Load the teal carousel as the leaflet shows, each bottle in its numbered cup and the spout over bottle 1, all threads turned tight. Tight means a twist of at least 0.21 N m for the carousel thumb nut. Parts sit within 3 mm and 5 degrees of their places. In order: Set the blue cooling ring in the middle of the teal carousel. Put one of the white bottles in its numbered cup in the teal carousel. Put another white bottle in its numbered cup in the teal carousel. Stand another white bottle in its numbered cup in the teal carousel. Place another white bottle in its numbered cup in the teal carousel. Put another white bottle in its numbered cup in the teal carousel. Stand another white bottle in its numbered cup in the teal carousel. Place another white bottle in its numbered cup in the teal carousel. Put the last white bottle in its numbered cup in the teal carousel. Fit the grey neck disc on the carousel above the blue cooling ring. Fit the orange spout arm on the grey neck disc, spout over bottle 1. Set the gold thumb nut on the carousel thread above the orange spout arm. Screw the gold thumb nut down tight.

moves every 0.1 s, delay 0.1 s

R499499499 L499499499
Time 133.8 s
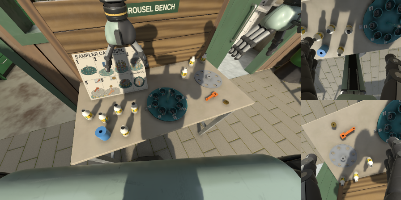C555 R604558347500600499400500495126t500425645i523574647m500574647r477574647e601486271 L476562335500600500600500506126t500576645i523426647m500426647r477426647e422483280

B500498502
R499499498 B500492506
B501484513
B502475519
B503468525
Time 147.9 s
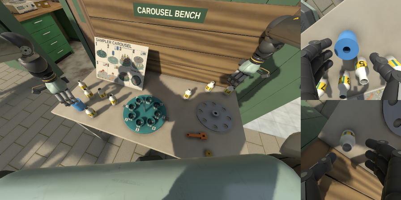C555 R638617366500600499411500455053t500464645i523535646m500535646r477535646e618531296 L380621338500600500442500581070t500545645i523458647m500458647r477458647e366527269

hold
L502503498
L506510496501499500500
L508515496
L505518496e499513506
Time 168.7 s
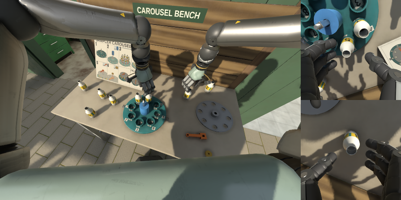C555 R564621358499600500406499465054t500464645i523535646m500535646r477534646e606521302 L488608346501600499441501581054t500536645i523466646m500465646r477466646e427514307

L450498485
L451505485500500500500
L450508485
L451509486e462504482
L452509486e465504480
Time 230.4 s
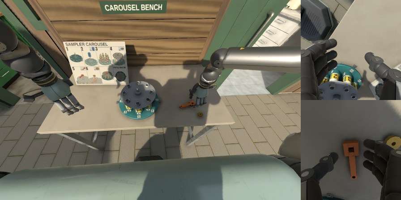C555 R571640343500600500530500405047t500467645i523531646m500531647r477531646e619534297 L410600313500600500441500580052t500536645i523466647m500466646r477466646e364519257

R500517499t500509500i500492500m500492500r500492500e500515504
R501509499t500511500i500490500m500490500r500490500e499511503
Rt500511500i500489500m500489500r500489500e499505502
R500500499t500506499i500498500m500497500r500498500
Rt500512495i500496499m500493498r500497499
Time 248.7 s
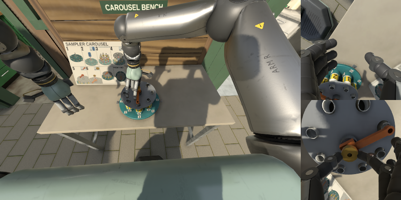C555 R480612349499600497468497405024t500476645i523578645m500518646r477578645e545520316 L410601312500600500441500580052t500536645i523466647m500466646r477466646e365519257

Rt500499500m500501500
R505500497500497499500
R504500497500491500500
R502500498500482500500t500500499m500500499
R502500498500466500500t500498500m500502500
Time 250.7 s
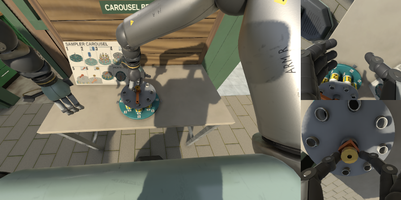C555 R481612350502600503543496590032t500472645i523602629m500522647r477602630e538504307 L410600313500600500441500580052t500536645i523466647m500466646r477466646e365519257

R500498498497492501500t500501500i500500501m500499500r500501499
R500499498499502501500t500503500
R501499498500515500500t500508498i500498502m500484495r500502498
R501499498500528500500t500519493i500496503m500468485r500499501
R500499499500540501500t500526489i500494505m500460477r500495504
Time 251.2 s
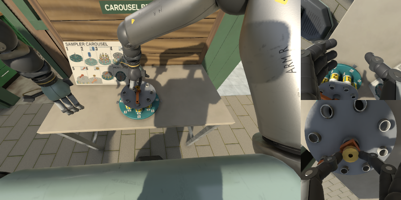C555 R481611350501600500547500588026t500476644i523601631m500520646r477599632e538504307 L410600313500600500441500580052t500536645i523466647m500466646r477466646e365519257

R500499499500549501500t500523490i500494505m500464480r500494505
R501499499500553500500t500522491i500494505m500466482r500493505
R501498499500553500500t500520492i500494505m500468484r500494504
R501498499500552500500t500519493i500495504m500469485r500495503
R501499499500552500500m500470486r500495503
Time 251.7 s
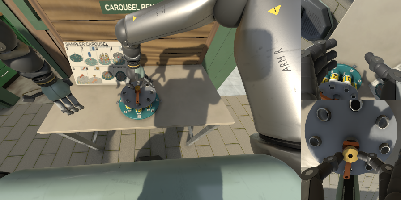C555 R481611350500600500599500516024t500477644i523592638m500519646r477590639e542511312 L410600313500600500441500580052t500536645i523466647m500466646r477466646e365519257

R501499500500553501500t500518493r500494503
R501498500500552501500i500499501r500494503e502510506
R501498500500553500500m500471487r500495503
R501499500500552500500t500518494r500494503e500510504
R502499500500553500500t500517494e499503501
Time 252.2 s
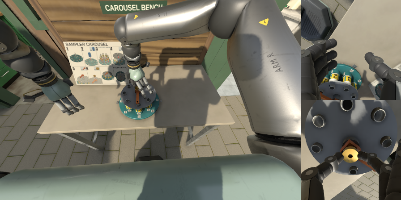C555 R480612350500600500567500425024t500477644i523588640m500519646r477583643e544518316 L410601313500600500441500580052t500536645i523466647m500466646r477466646e365519257

R502498499500552500500r500498501e498501500
R502499499500552500500m500472488r500498501e498499499
R502499500500553501500e499500500
R502499500500552500500e498501500
R502499499500553500500t500515495m500474489r500499500e498501500
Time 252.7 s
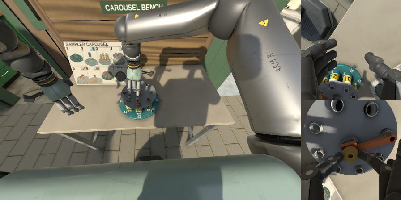C555 R480612350500600500474500403024t500477644i523589640m500519646r477578645e545518316 L410601313500600500441500580052t500536645i523466647m500466646r477466646e365519257

R502499499500553500500m500475489e499501500
R503499499500552500500t500514495e498499499
R503499499500552500500m500476490e498501500
R503499499500553500500t500513495e498501500
R503499499499553501500e498500500
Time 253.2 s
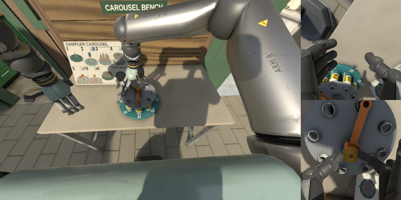C555 R480612350500600500405500470024t500477644i523589640m500519646r477577645e545518316 L410601313500600500441500580052t500536645i523466647m500466646r477466646e365519257

R502499498500551500500e498501500
R502499498500552500500e497501500
R502499498500552500500e498501500
R502499498500553500500e498501500
R502499498499553500500t500510497m500482493
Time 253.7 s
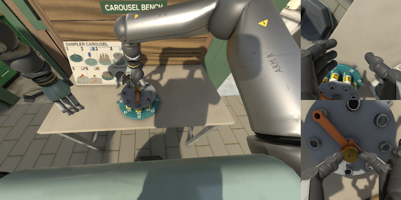C555 R480612350500600500422500563024t500477644i523589640m500519646r477577645e545518316 L410601313500600500441500580052t500536645i523466647m500466646r477466646e365519257

R502499498499553500500t500503499m500494498e501510504
R502499498500548500500t500499500m500500501e500506502
R502499498500530500500m500501500
R501499498500510500500t500499500
Rt500499500m500500499
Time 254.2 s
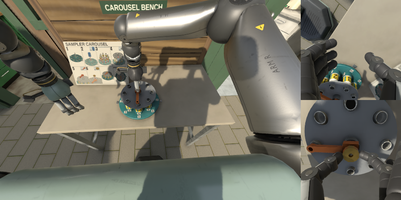C555 R481612350500600500488500599028t500476644i523589640m500522647r477577645e545521317 L410600313500600500441500580052t500536645i523466647m500466646r477466646e365519257

Rt500497500m500502499
hold
R501499499500497500500t500499500
R501499499500486500500t500499500i500505496m500503500r500509495
R501499499501473501500i500507495m500502500r500514492
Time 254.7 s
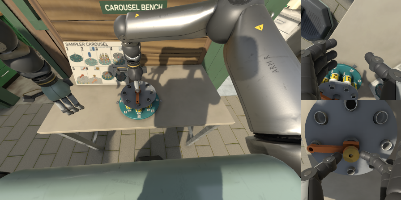C555 R480612350501600500484501599032t500474644i523589640m500524646r477578645e545521317 L410600313500600500441500580052t500536645i523466647m500466646r477466646e365519257

R501499499501460501500t500499500i500508494r500514492e496489495
R502499499500450500500i500509493r500512492
R501499498500447500500i500505496r500510493
R501499499500446500500r500508494e492487492
R501499499501447500500i500503497
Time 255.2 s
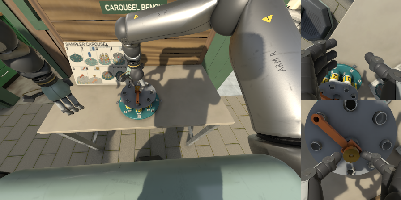C555 R480612350500600500415500553035t500473644i523600632m500526646r477597633e544516315 L410600313500600500441500580052t500536645i523466647m500466646r477466646e365519257

R501499499501447500500r500504497
R501499499500446500500i500503497e491488491
R501499499500447500500r500502498
R501499498500447500500i500503497
R501500498500447500500
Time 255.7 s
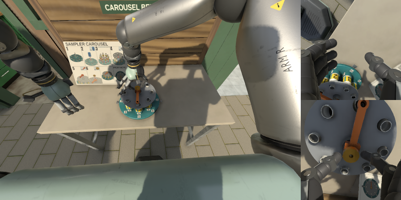C555 R480611350500600500410500456035t500473644i523600632m500526646r477602629e540508310 L410600313500600500441500580052t500536645i523466647m500466646r477466646e365519257

R501499499501447500500e496498498
R501499499501446500500i500503498e499501501
R502499499500446500500e499501501
R501500499500446500500i500504496e498502501
R501499499500446500500i500502498e498502501
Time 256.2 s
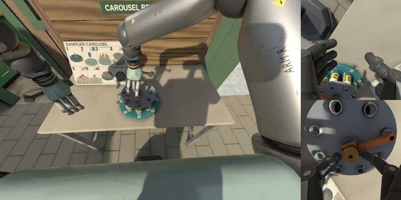C555 R481612350500600500491500400035t500473644i523601631m500526646r477602629e539506308 L410601313500600500441500580052t500536645i523466647m500466646r477466646e365519257

R501499499500447500500e498501500
R501499499500446500500e498500499
R501499499500447500500e498501500
R502499499501446500500e499502501
R502499499501447500500e499501500
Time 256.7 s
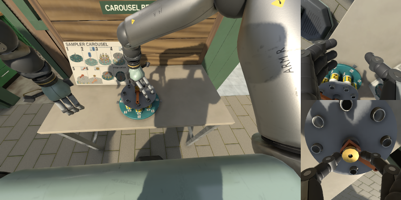C555 R480612350500600500580500440035t500473644i523602629m500526646r477602629e538506308 L410601313500600500441500580052t500536645i523466647m500466646r477466646e365519257

R501499499500447500500e498501499
R501499499500446500500e498501500
R501499499500446500500e500503502
R501499499500446500500t500501500m500499500e499502501
R501500499500447500500t500504500m500496500e499502501
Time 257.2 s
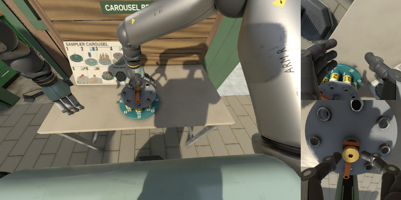C555 R481612350500600500593500536035t500473644i523602629m500526646r477602629e539506308 L410601313500600500441500580052t500536645i523466647m500466646r477466646e365519257

R501499499500449500500
R501499499500463500500m500496500
R501499498500479500500t500504500m500496500
Rt500506499i500499501m500489497r500499501
R501499499500501501500t500517494i500494505m500474489r500497503
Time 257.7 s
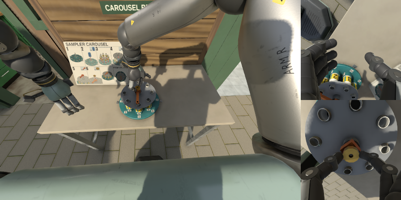C555 R481612350501600500550500587027t500477645i523602629m500522647r477602629e537504306 L410601313500600500441500580052t500536645i523466647m500466646r477466646e365519257

R501499499500515501500t500525488m500462479r500495504
R501499499500528500500t500522490i500494505m500467482r500494505
R501499499500540500500t500521491i500494505m500468484r500494505
R501499499500547500500t500520492i500493505m500469486r500494505
R501499499500549500500i500493505m500470486r500493505
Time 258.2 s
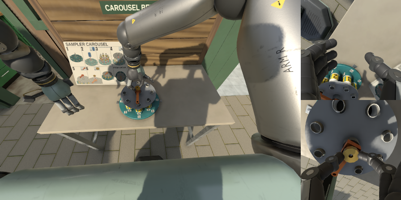C555 R480612350500600500584500554023t500479644i523594636m500520646r477596635e539506309 L410601313500600500441500580052t500536645i523466647m500466646r477466646e365519257

R501499499500551500500t500519493i500494504m500471487r500493504
R502499499500552500500i500494504r500493504
R502499499500551500500m500472487r500493504
R502499499500551500500t500518493m500472488r500493504
R502499499500551500500m500473488r500493504e501510505
